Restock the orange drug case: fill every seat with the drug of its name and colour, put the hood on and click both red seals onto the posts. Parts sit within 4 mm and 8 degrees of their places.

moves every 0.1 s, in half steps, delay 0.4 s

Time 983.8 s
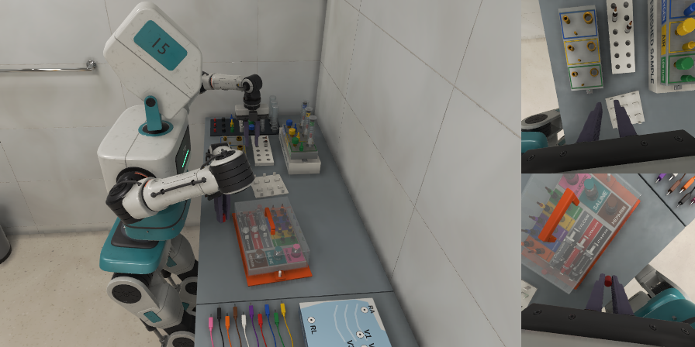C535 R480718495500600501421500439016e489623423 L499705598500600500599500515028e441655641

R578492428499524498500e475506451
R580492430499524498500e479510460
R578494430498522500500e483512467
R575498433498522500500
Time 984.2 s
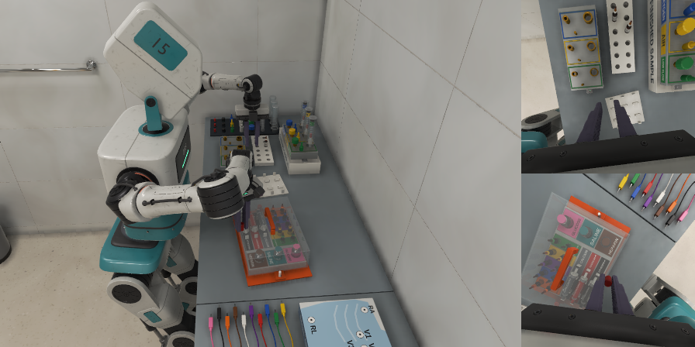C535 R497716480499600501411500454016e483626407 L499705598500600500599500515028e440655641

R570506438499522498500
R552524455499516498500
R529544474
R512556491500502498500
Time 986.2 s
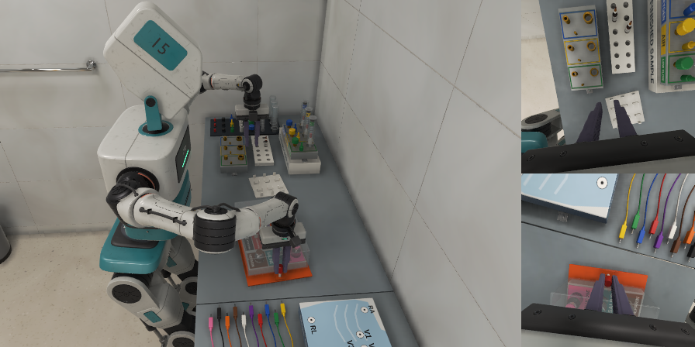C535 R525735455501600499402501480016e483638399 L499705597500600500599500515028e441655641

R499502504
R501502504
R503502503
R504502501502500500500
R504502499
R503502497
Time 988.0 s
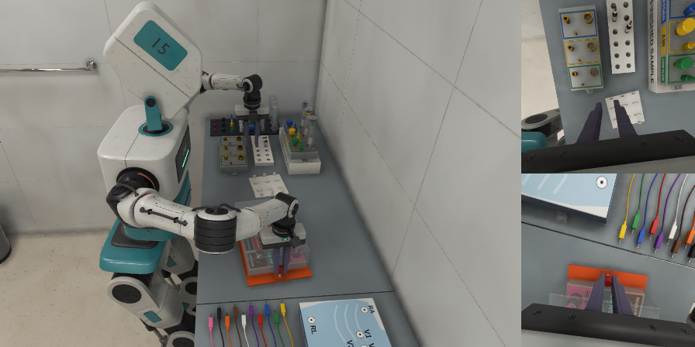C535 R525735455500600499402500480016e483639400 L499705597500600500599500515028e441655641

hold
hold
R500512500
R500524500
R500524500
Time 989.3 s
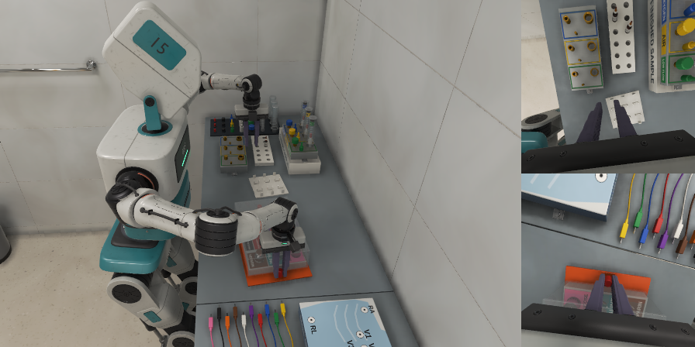C535 R525739455501600499402500480016e484641400 L499705598500600500599500515028e441655641

R500496502
hold
hold
hold
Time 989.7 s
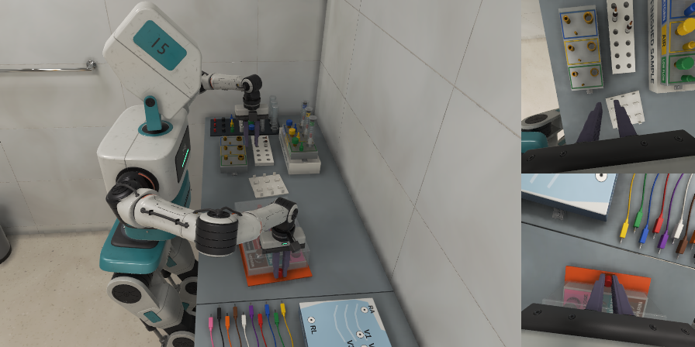C535 R525739455500600500402500480016e484641400 L499705597500600500599500515028e440655641

R500498502500500500512
hold
hold
R500500500
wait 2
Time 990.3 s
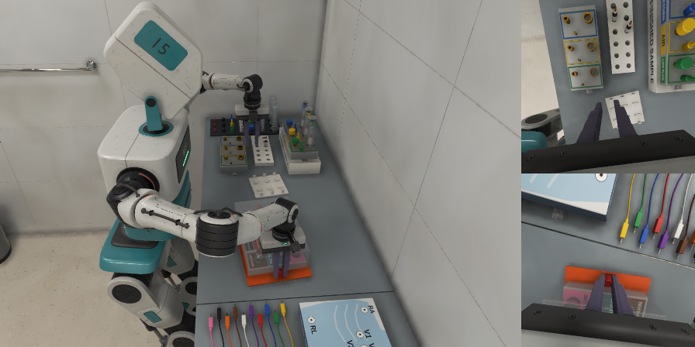C535 R525739455500600500402500480021e484641400 L499705597500600500599500515028e441655641

hold
hold
hold
R500472500
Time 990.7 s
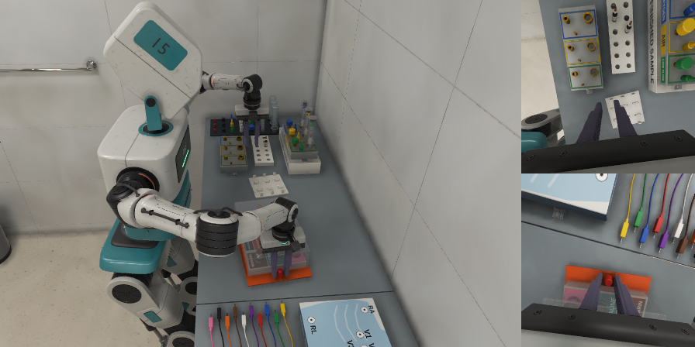C535 R525739455500600500402500480028e484641400 L499705598500600500599500515028e441655641

R500442500e487468495
R497418497e479458491
R492406492500500502540e473460483
R483404476500500502540e461462472
R471412456500500500540e448468459
R461422446500500500540
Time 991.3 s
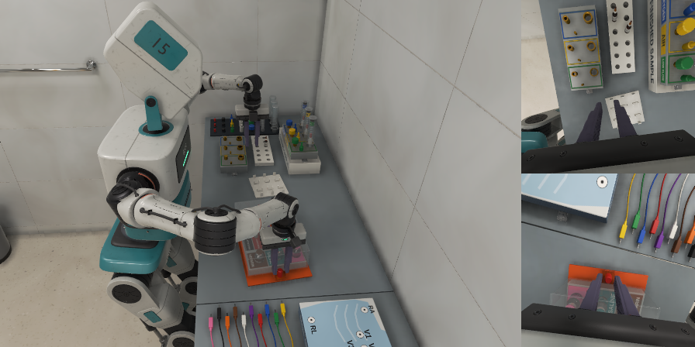C535 R524728455500600500402500480028e481636398 L499705598500600500599500515028e441655641

R458432443500500502540
R464448453500500502527
R475464467
R488482483
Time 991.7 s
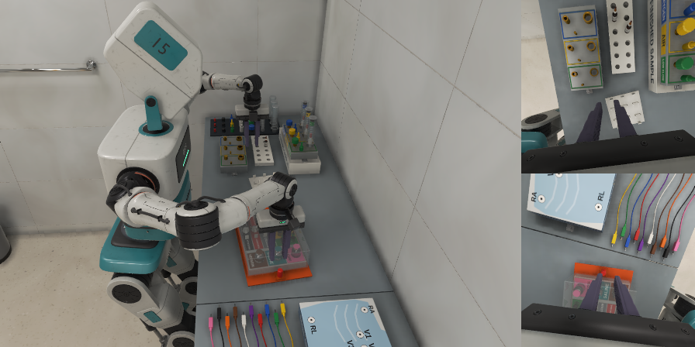C535 R520710448501600500402501480042e470629390 L499705598500600500599500515028e441655641

hold
hold
hold
hold
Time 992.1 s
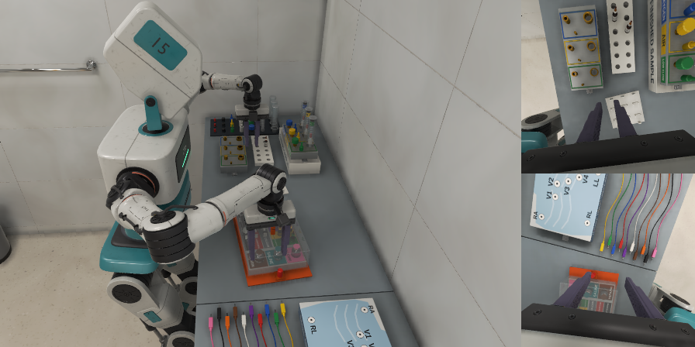C535 R513700439500600500402501480080e462629383 L499705597500600500599500515028e440655641

hold
hold
hold
hold
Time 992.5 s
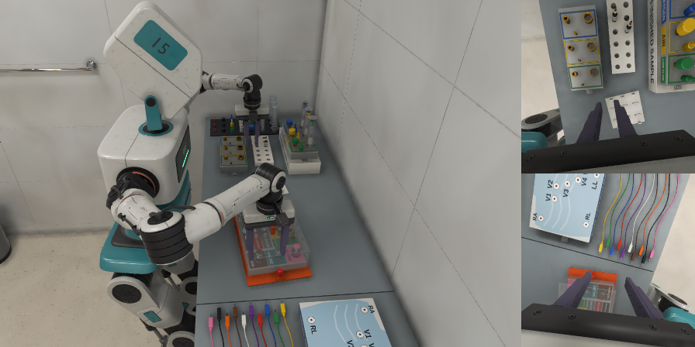C535 R513700439500600500402500480080e462629384 L499705598500600500599500515028e441655641

hold
hold
hold
hold
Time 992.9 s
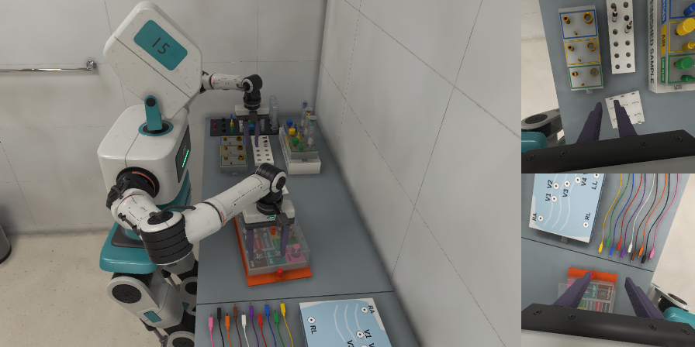C535 R513700439500600500402500480080e462629384 L499705597500600500599500515028e441655641

hold
hold
hold
hold
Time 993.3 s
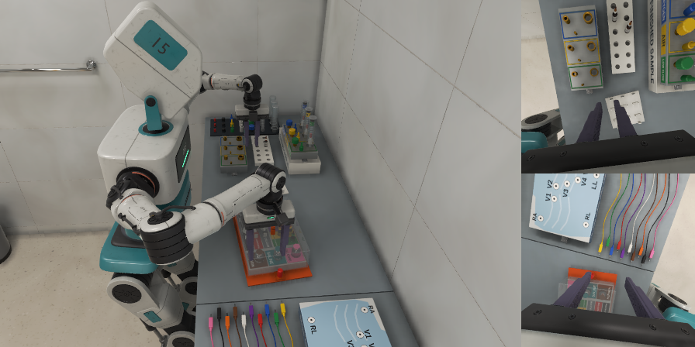C535 R513700439500600500402500480080e462629384 L499705597500600500599500515028e441655641

done
